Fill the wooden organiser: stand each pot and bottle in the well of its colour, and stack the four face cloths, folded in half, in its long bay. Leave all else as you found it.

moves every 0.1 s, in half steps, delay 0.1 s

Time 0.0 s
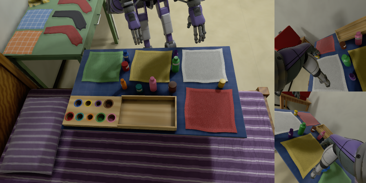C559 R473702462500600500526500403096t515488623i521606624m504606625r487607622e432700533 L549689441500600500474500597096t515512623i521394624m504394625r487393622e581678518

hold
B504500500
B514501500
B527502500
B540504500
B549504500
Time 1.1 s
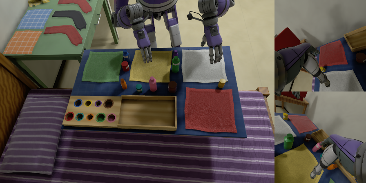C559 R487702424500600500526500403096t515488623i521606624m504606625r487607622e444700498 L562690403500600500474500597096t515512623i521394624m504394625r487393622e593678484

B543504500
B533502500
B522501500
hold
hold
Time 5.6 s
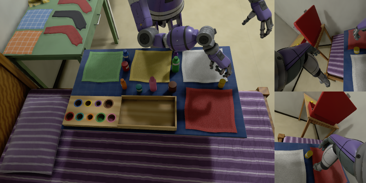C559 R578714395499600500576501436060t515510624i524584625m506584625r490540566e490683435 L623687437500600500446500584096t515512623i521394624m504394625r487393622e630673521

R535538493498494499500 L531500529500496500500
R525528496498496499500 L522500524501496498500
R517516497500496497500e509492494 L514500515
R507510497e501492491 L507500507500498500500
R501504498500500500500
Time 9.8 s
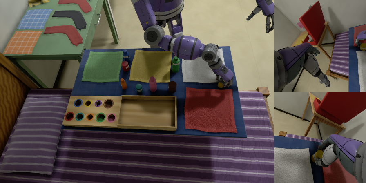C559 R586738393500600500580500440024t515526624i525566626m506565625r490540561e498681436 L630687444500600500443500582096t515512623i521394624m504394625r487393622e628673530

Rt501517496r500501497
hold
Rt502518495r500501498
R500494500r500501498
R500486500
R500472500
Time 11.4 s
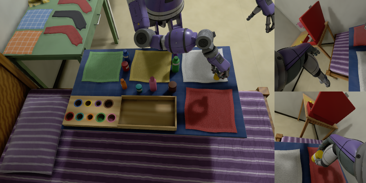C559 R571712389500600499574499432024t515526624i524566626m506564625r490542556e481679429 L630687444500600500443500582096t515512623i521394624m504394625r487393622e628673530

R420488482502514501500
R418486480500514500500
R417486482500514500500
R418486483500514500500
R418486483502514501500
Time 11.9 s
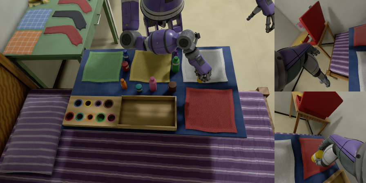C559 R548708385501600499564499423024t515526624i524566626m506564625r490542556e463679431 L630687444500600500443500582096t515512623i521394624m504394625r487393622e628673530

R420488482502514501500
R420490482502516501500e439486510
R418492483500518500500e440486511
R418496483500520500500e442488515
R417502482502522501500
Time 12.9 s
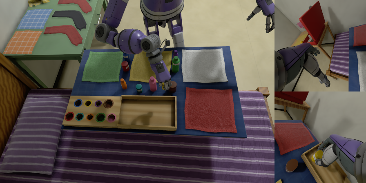C559 R505706376501600500534499406024t515526624i524566626m506564625r490542556e435674440 L630687444500600500443500582096t515512623i521394624m504394625r487393622e628673530

R418506483500524500500
R418506483500524500500
R417504482500524500500
R418504483500524500500
R423504484499522502500e468474517
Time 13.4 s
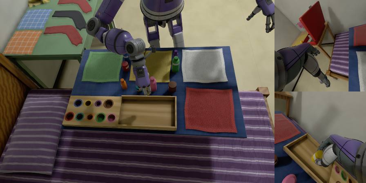C559 R482707371501600500511500401024t515526624i524566626m506564625r490542556e424669446 L630687444500600500443500582096t515512623i521394624m504394625r487393622e628673530

R432504485499520502500
R443504486502516501500
R455502490500512500500
R470502493499508502500
R482502497500506500500
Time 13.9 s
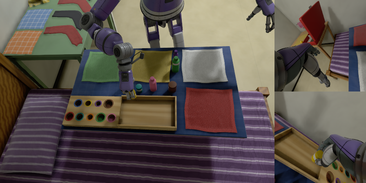C559 R463708367500600500493500400024t515526624i524566626m506564625r490542556e417663451 L630687444500600500443500582096t515512623i521394624m504394625r487393622e628673530

hold
hold
hold
B499499500
B498496500
B497491500
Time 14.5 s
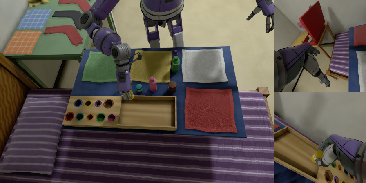C559 R462709367500600500491500400024t515526624i524566626m506564625r490542556e416663451 L630687444500600500443500582096t515512623i521394624m504394625r487393622e628673530

B495486500
B493482500
B491478500
B490474500
B489471500
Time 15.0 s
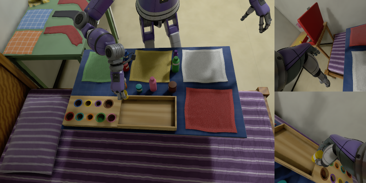C559 R453708368500600500491500400024t515526624i524566626m506564625r490542556e408663452 L621687445500600500443500582096t515512623i521394624m504394625r487393622e619673531

B488469500
B487466500
B487465500
B487464500
B486464500
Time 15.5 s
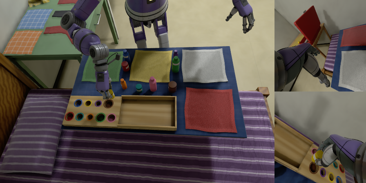C559 R434708370500600500491500400024t515526624i524566626m506564625r490542556e389663454 L602687447500600500443500582096t515512623i521394624m504394625r487393622e600673533

B486464500
B487464500
B487466500
B488468500
Rt503518495r500501500 B489470500
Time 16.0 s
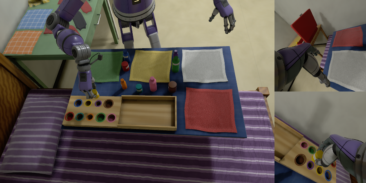C559 R411709372501600500491500400024t515526624i524566626m506564625r490542556e364663456 L579687449500600500443500582096t515512623i521394624m504394625r487393622e575673536

B490474500
B491477500
B493481500
B494485500
B496490500
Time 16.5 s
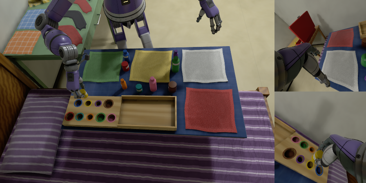C559 R398708373501600500491500400024t516526624i524566626m506564625r490543556e353663457 L565687450500600500443500582096t515512623i521394624m504394625r487393622e564673537

B498494500
hold
hold
hold
hold
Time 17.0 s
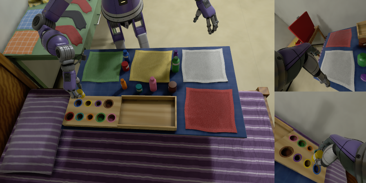C559 R395709374500600500491500400024t516526624i524566626m506564625r490543556e349663458 L563687451500600500443500582096t515512623i521394624m504394625r487393622e561673537

hold
R500504500
R500510500
R500520500
R500528500
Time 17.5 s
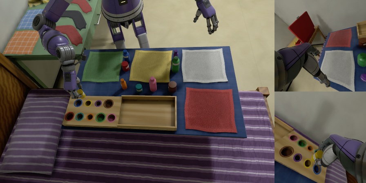C559 R395710374500600500491500400024t516526624i524566626m506564625r490543556e350663458 L563687451500600500443500582096t515512623i521394624m504394625r487393622e561673537

R499538502
R502546501
R500550500498500499500
R500550500t501518495
R500542500
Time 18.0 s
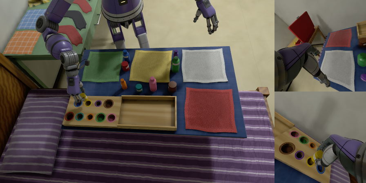C559 R395721374501600500491500400024t516526624i524566626m506564625r490543556e352668459 L563687451500600500443500582096t515512623i521394624m504394625r487393622e561673537

R500532500
R499522502
R499512502
R500506500
hold
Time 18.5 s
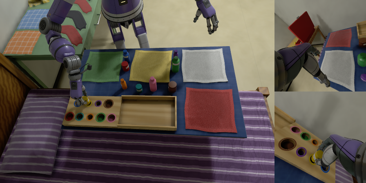C559 R395728374501600499491499400024t516526624i524566626m506564625r490543556e353671461 L563687451500600500443500582096t515512623i521394624m504394625r487393622e561673537

hold
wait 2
R500504500
R500508500
R500510500
R500510500
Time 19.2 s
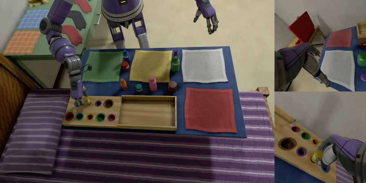C559 R395730374501600499491499400024t516526624i524566626m506564625r490543556e354672461 L563687451500600500443500582096t515512623i521394624m504394625r487393622e561673537

R500510500
R500508500
R500506500
hold
hold
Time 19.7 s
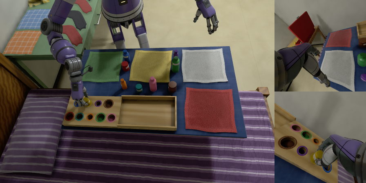C559 R395732374501600499491499400024t516526624i524566626m506564625r490543556e355673461 L563687451500600500443500582096t515512623i521394624m504394625r487393622e561673537

hold
R500504500
R500510500
R500514500
R500514500
R500512500
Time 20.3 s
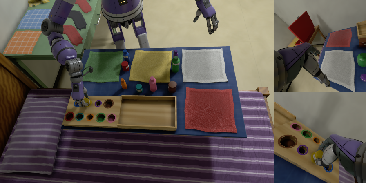C559 R395734374501600499491499400024t516526624i524566626m506564625r490543556e355674461 L563687451500600500443500582096t515512623i521394624m504394625r487393622e561673537

R500508500
R500504500
hold
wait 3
R499502502501500498500t500509498i500495499m500496499
Rt500499500i500499500m500499500
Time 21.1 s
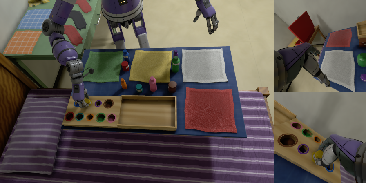C559 R395736374501600499491499400024t516526624i524566626m506564625r490543556e356674461 L563687451500600500443500582096t515512623i521394624m504394625r487393622e561673537

R500502500i500501500m500501500
Rt500499500i499502500m500502500
Rt500499500i500503500m500503500
Rt500498500i500503500m500503500
Rt500492500i500508500m500509500r500498504
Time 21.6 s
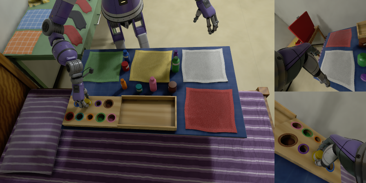C559 R395736374502600500491500400029t515523625i524568626m506567625r490543556e356674461 L563687451500600500443500582096t515512623i521394624m504394625r487393622e561673537

Rt500491500i500510500m500511500r500499505
Rt500494500r500499505
Rr500499505
Rr500499505
Rr500499504
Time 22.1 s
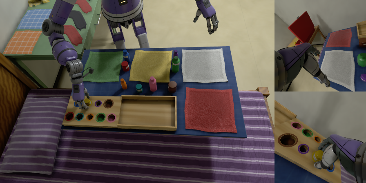C559 R395736374502600500491500400049t515515625i524579626m506578625r490541562e356674461 L563687451500600500443500582096t515512623i521394624m504394625r487393622e561673537

hold
hold
R500494500
R500486500
R500474500
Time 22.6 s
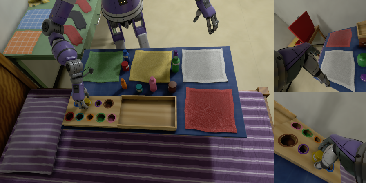C559 R395734374502600500491500400049t515515625i524579626m506579625r490540566e355674461 L563687451500600500443500582096t515512623i521394624m504394625r487393622e561673537

R500462500
R504452501
R514448501
R535456503500498500500
R555470505500494500500t500498500i500502500m500502500e517504480
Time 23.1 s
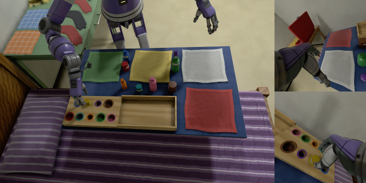C559 R397723374502600499491499400049t515515625i524579626m506579625r490540566e353671460 L562687451500600500443500582096t515512623i521394624m504394625r487393622e561673537

R573482505502494501500e530516475
R580490506502494501500e542524473
R584494506500494500500
R586494508500494500500
R583494508500494500500
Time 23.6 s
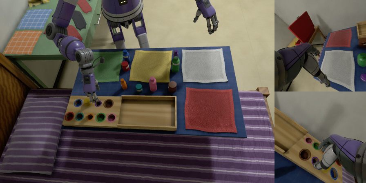C559 R418719375501600500497500400053t515513625i524581626m506580625r490540566e362675454 L563687451500600500442500582096t515512623i521394624m504394625r487393622e561673537

R584494506500492500500
R584494506500492500500
R582494510500494500500
R581496514500494500500
R579500520500494500500
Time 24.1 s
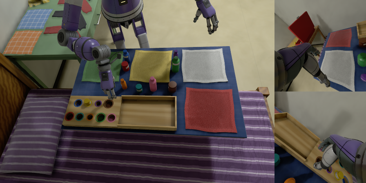C559 R441718378501600500503500400053t515513625i524581626m506580625r490540566e378682447 L563687451500600500443500582096t515512623i521394624m504394625r487393622e561673537

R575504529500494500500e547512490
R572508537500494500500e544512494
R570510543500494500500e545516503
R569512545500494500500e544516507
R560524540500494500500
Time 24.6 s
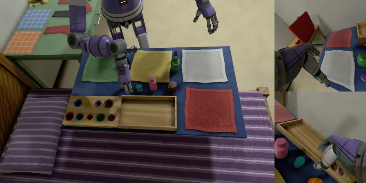C559 R462719387501600500509500400053t515513625i524581626m506580625r490540566e391686445 L562687451500600500443500582096t515512623i521394624m504394625r487393622e561673537

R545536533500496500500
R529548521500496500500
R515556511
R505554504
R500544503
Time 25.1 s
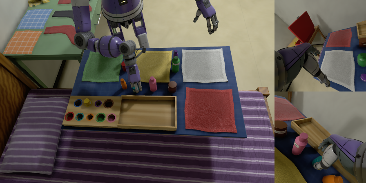C559 R471731393500600500512500401053t515513625i524581626m506581625r490540566e399690449 L563687451500600500443500582096t515512623i521394624m504394625r487393622e561673537

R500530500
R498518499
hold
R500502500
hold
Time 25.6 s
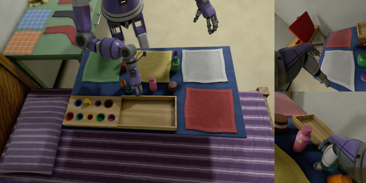C559 R471737393501600500512500401053t515513625i524581626m506581625r490540566e399691452 L562687451500600500443500582096t515512623i521394624m504394625r487393622e561673537

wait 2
R500494500t500501500i500499500m500499500
R500484500
R498468499
R498454499e496488482
R500438500
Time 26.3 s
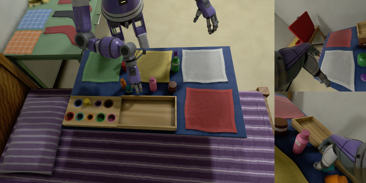C559 R471732393501600500512500401051t515514625i524580626m506580625r490540566e399691451 L563687451500600500443500582096t515512623i521394624m504394625r487393622e561673537

R499426502502502501500
R492438504502508501500
R484456506500514500500
R473480507500520500500
R465498511500526500500
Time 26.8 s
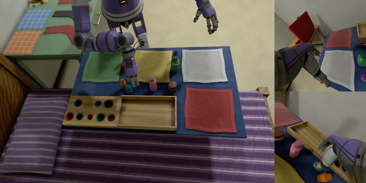C559 R468717394501600500504500400051t515514625i524580626m506580625r490540566e399688447 L563687451500600500443500582096t515512623i521394624m504394625r487393622e561673537

R463506513502530501500
R462506512502532501500
R462508512500530500500e492506511
R462508512499530502500
R463506510500528503500
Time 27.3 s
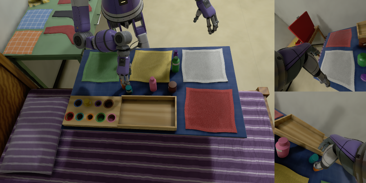C559 R456718398501600500473500404051t515514625i524580626m506580625r490540566e396691452 L563687451500600500443500582096t515512623i521394624m504394625r487393622e561673537

R469504509502526501500
R471506509502524501500
R474506508499520502500
R481502506499516502500
R485502504502512501500
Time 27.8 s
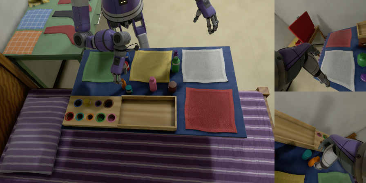C559 R449720400500600500455500411051t515514625i524580626m506580625r490540566e395693455 L563687451500600500443500582096t515512623i521394624m504394625r487393622e561673537

R490502503502508501500
R493502503500506500500
hold
hold
hold
R500504500
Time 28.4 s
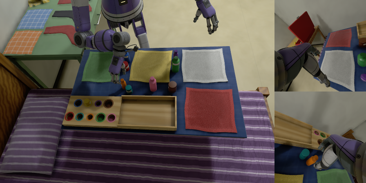C559 R447720401500600500449500414051t515514625i524580626m506580625r490540566e395693456 L563687451500600500443500582096t515512623i521394624m504394625r487393622e561673537

R499508502
R498516503
R498522503
R499532502
R500536500
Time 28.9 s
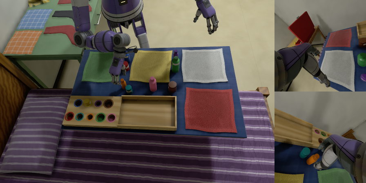C559 R447724401500600500449500414051t515514625i524580626m506580625r490540566e395694457 L563687451500600500443500582096t515512623i521394624m504394625r487393622e561673537

R500536500
R500534500e494502505
R500528500
R500520500
R500514500
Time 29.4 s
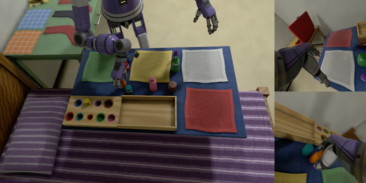C559 R447733401500600500449500414051t515514625i524580626m506580625r490540566e394695460 L562687451500600500443500582096t515512623i521394624m504394625r487393622e561673537

R500508500
hold
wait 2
Rt500505500i500494500m500495500
R503500500
Rt500505500i500494500m500495500
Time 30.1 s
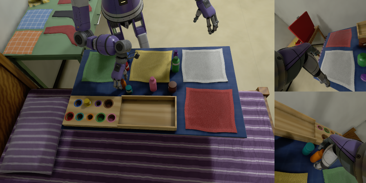C559 R447734401500600500450500414049t515515625i524579626m506578625r490540566e394696460 L563687451500600500443500582096t515512623i521394624m504394625r487393622e561673537

R500500500t500504500i500493500m500495500
Rt500504500i500493500m500495500
Rt500504500i500493500m500495500
Rt499505500i500493500m500495500
Rt499505500i500493500m500495500
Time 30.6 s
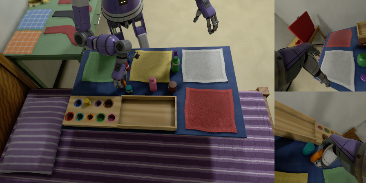C559 R447734401500600500450500414032t516522625i524567626m506570625r490540566e394696460 L563687451500600500443500582096t515512623i521394624m504394625r487393622e561673537

Rt500505500i499493500m500495500
Rt500500499i499498499m500495500
Rm500495500
Rm500494500
Rt501504499i500496499m500499499
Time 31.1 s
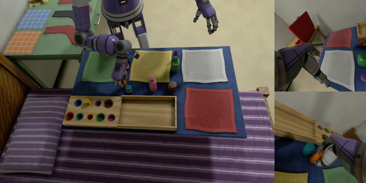C559 R447734401500600500450500414025t514522624i524563626m506562626r490540566e394696460 L563687451500600500443500582096t515512623i521394624m504394625r487393622e561673537

Rt501512498i499494499m500498498r500500499
Rt501516497i499493498m500496497r500500497
Rt501514498i499493498
Ri499492498m500495498r500500497
Rt502513497r500500497
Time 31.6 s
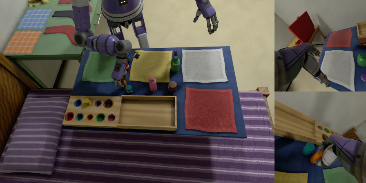C559 R447734401500600500450500414022t514525624i524563626m506561625r490540563e394696460 L563687451500600500443500582096t515512623i521394624m504394625r487393622e561673537

hold
Rt503514497i498492497r500500497
Ri498491497m499494498
Rr500501497
R500498500t502515496
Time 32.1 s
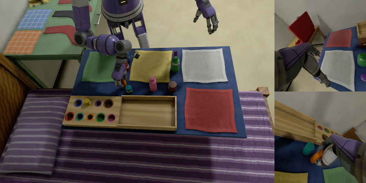C559 R447734401500600500450500414022t514525624i524562626m506561625r490540559e394696460 L563687451500600500443500582096t515512623i521394624m504394625r487393622e561673537

R500492500r500501498
R500484500t502516496r500501499
R500470500i498490497r500501499
R500454500
R500438497t502516496m500494497r500501499
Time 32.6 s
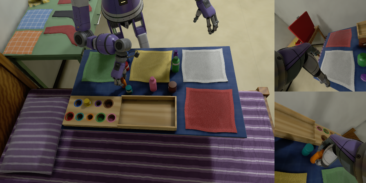C559 R447731401500600500450500414022t514525624i524563626m505561625r490542556e394695459 L563687451500600500443500582096t515512623i521394624m504394625r487393622e561673537

R498432496t502517496
R488442486500496500500e491482471
R474458471500492500500i499489496
R458478455500488500500
R450496447500486500500
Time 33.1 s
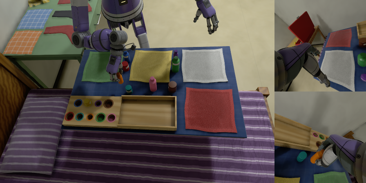C559 R444715398500600500452500412021t514525624i524563626m506561625r490543555e392691453 L563687451500600500443500582096t515512623i521394624m504394625r487393622e561673537

R446502441500486500500
R444504437498486499500
R444502440498484499500
R444502440498484499500
R446502441498486499500t504518495e460470491
